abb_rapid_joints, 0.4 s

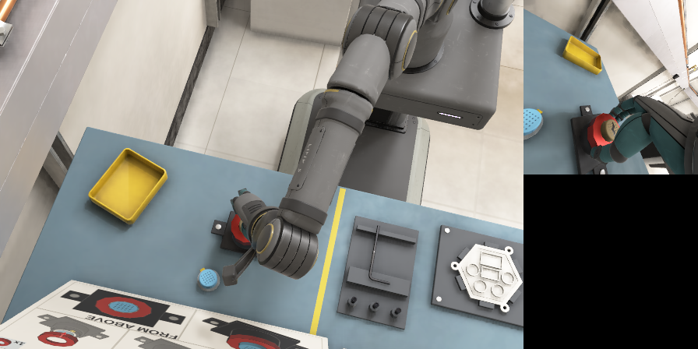R joints 19 59 12 48 -36 101 136, 513 -200 45, 0 0 -100, -81 -58 0, 48, tips 12 9 104, 18 70 105, 3 69 105. Torso joints 480. Base. Camera 815 -124 929, -41 -8 -91, -24 97 2
MoveAbsJ [18.9,59.2,12.1,47.8,-36.4,100.9,136.0], vmax, fine, tool0;
g_MoveTo 48.0;
Set_thumb [12.3,8.9,104.5];
Set_index [17.7,69.7,105.2];
Set_middle [3.0,69.5,104.9];
Set_torso [480.0];
Set_base [0.0,0.0,0.0];

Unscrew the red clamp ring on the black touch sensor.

MoveAbsJ [22.7,41.7,16.3,78.9,-49.8,74.6,117.3], vmax, fine, tool0;
g_MoveTo 33.0;
Set_thumb [16.4,50.4,91.5];
Set_index [16.7,41.9,98.3];
Set_middle [3.3,54.7,102.1];
Set_base [0.1,0.0,0.0];
